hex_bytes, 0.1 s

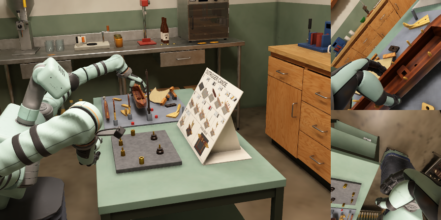R -196 393 876, 13 20 97, -41 90 -13, 20, tips 13 23 105, 20 55 105, 5 56 105. L -174 550 1918, 0 100 0, -98 0 -19, 51, tips 13 -7 105, 20 -70 105, 5 -70 105. Base. Camera 626, -1 32 95, 100 5 0

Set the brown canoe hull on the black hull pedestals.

800800800800800800C0280080080080080080080080080081A81A7538008008008DD800800800800800800800800800800800800
